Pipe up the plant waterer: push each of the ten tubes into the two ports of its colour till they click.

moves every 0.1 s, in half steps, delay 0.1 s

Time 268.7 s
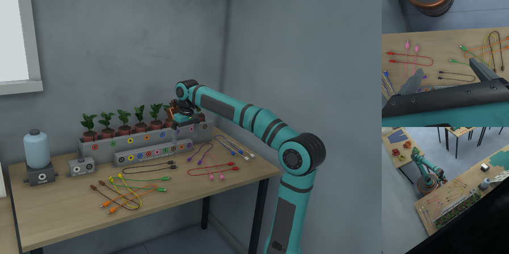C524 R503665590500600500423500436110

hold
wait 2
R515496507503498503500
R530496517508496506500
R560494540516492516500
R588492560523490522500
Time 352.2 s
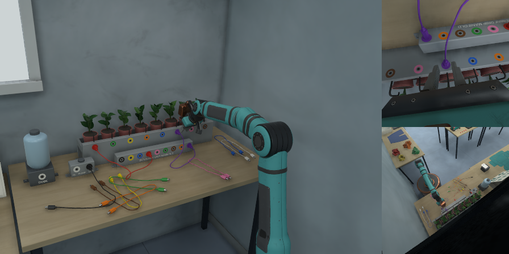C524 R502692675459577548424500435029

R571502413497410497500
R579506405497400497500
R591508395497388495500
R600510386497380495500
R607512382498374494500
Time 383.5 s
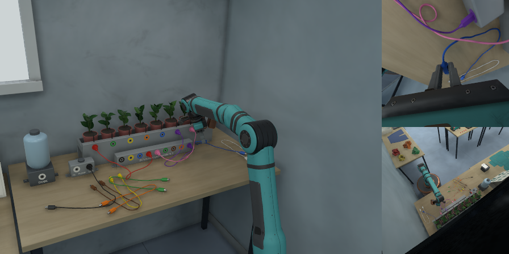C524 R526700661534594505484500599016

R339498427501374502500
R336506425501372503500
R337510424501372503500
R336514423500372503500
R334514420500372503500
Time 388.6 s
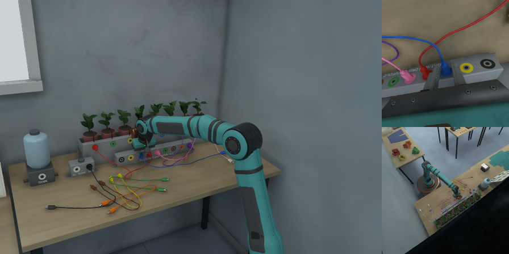C524 R447717640483594530414500450029

R537432489502516504500
R567414495507534504500
R609418514515558506500
R641434532520578505500
R662454548525592503500
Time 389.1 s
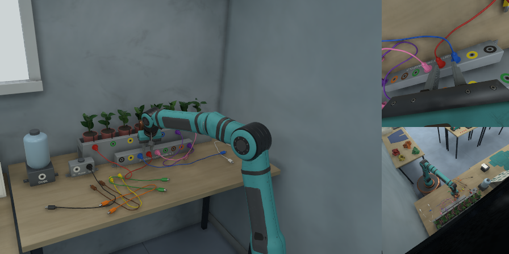C524 R458704640487592537405500468029

R668462553527598499500
R672466554527598496500
R673468554526592494500
R676468551521582493500
R674468551518568491500
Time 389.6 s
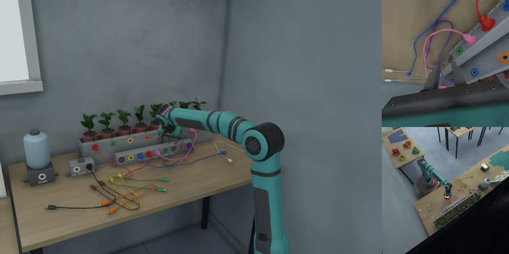C524 R491697650516584551405500530029

R672470548514554491500
R668470547509542491500
R669470548508532493500
R665470547506528494500
R658474544505524494500
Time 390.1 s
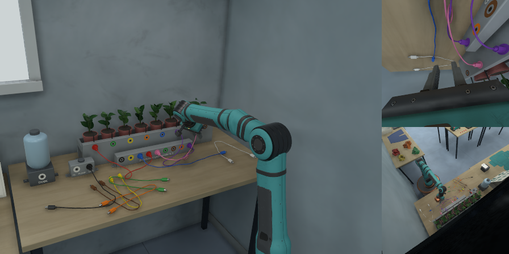C524 R524692660536579549420500560029

R638476537504522495500
R605482530503516495500
R571486520503512497500
R539492510
hold
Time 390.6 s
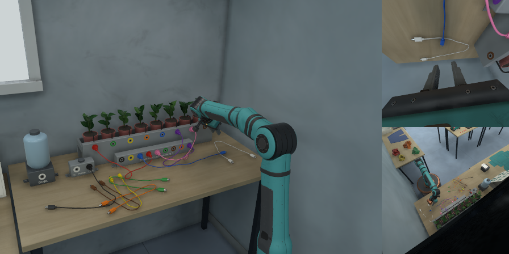C524 R546688667544577546428500569029

hold
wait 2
R507506504499504499500
R515518513500512500500
R531542531500524500500
R544566546500536500500
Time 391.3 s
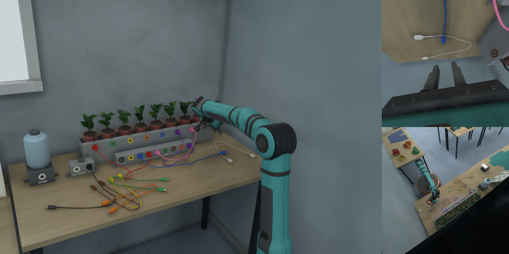C524 R549689668546577544430500571029

R553588554500544500500
R553604555500544500500
R540612540500534500500
R525614521
R510604506
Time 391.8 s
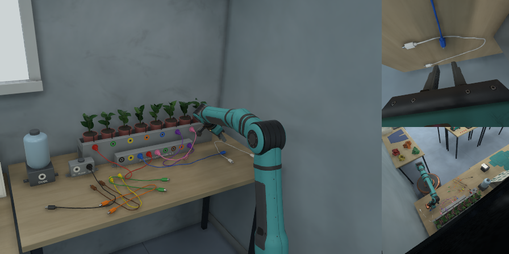C524 R558706678555577531450500587029

R503588499
R499566497
R499544497
R499524497
hold
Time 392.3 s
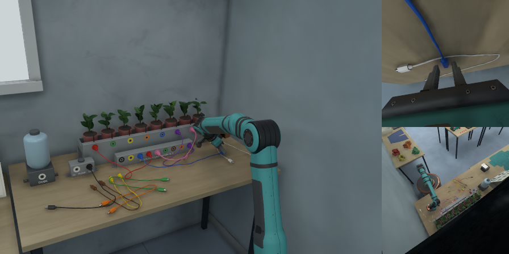C524 R559723679556577529454500589029

hold
hold
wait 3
R500496496
hold
hold
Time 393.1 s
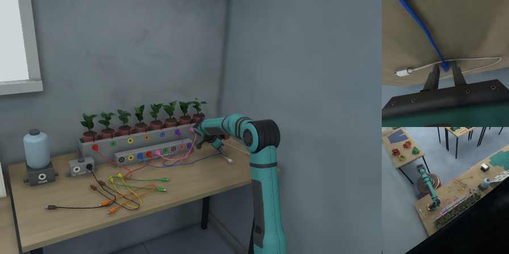C524 R559725679556577529453500589029

R499496497500500500471
hold
hold
hold
R496490495
R489478492
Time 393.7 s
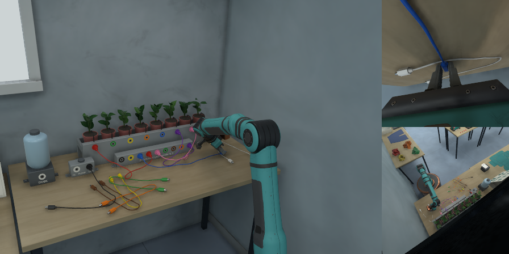C524 R559724679556577529453500589016

R473454483
R453422473
R430396466502492501500
R409380459502480501500
R387382460499458502500
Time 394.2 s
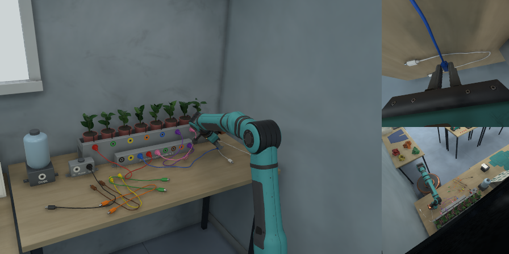C524 R551713675556577530452500588016

R367396463498434503500
R351414469498410503500
R338432470496390505500
R333450469496380504500
R329470468495374504500
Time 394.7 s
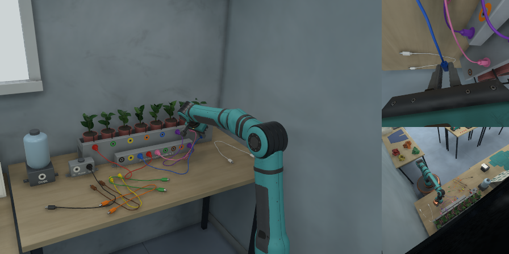C524 R524695669533579552415501553016

R331488468495376503500
R335504468497380503500
R344516479496388503500
R356530502496404502500
R373536526498424502500
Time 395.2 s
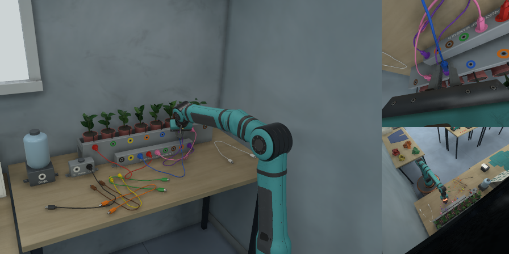C524 R492694663487581557403501475016

R407536539
R443528540499476502500
hold
R490506513
hold
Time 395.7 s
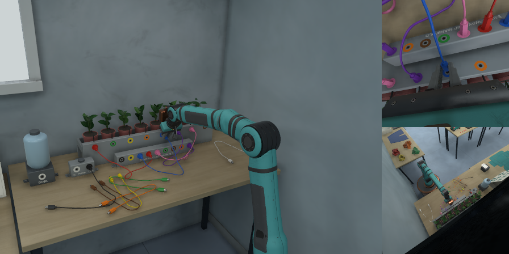C524 R477700669472582550413500450016

R500500500
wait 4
R503498499
hold
hold
hold
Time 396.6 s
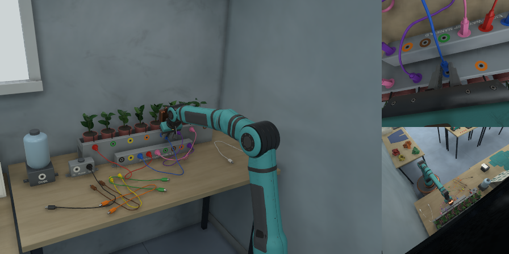C524 R477700670472582550413500450016

R497498505
R494496510
R491496516
R490496517
R487496523503500502500
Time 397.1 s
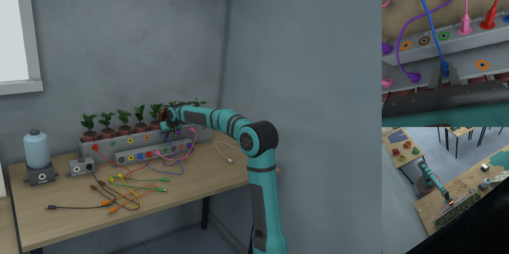C524 R476700672472582550413500450016

R485496526505500503500
R484500528507500504500
R483500529509500505500
R485500526
hold
